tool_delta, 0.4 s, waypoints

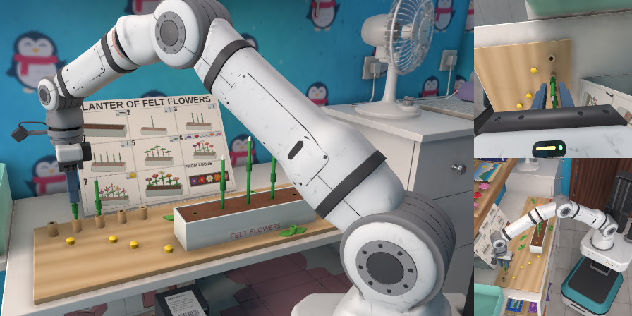R -356 352 802, 0 100 0, -44 0 90, 24. Base. Camera 454, 0 31 95, 100 -1 0

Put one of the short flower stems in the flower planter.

R500500506500500500482 B500500500
